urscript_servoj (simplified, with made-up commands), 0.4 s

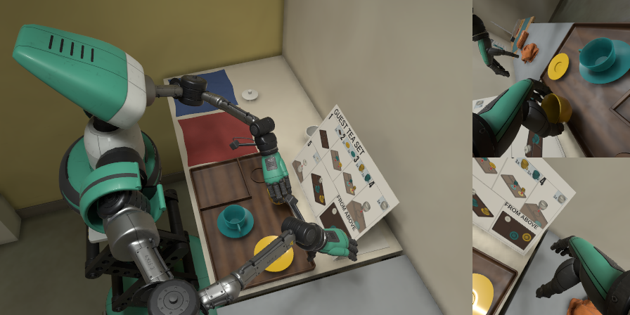R joints 115 80 -119 109 68 -48 39, 520 -362 170, 1 1 -100, 100 0 1, 90, tips 15 -6 124, 21 99 126, 4 99 125, -13 99 122, -28 100 105. L joints 66 24 -71 93 78 -60 -47, 470 -73 107, 25 -5 -97, 20 98 0, 66, tips 15 -7 124, 21 -88 126, 4 -90 125, -13 -85 122, -27 -86 109. Torso joints 283. Base. Camera 193 -795 1142, 13 65 -75, 96 -26 -5
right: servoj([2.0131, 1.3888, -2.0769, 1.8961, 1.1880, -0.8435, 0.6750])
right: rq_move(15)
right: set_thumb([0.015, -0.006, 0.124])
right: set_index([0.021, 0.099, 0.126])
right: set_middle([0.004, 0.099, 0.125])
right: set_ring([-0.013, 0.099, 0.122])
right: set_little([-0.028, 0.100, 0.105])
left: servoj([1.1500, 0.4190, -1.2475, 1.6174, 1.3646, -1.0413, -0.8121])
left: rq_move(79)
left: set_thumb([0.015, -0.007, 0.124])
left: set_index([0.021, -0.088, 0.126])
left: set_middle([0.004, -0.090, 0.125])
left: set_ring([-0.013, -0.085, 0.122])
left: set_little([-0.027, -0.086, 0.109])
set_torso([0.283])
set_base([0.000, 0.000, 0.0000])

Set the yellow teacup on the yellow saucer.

right: servoj([2.0136, 1.3898, -2.0767, 1.8967, 1.1885, -0.8436, 0.6745])
right: set_index([0.021, 0.100, 0.126])
left: servoj([1.1896, 0.1430, -1.2693, 1.4029, 1.4732, -1.1357, -1.0690])
left: rq_move(118)
left: set_thumb([0.015, -0.019, 0.124])
left: set_index([0.021, -0.082, 0.126])
left: set_middle([0.004, -0.083, 0.125])
left: set_ring([-0.013, -0.083, 0.121])
set_base([0.000, 0.000, -0.0003])
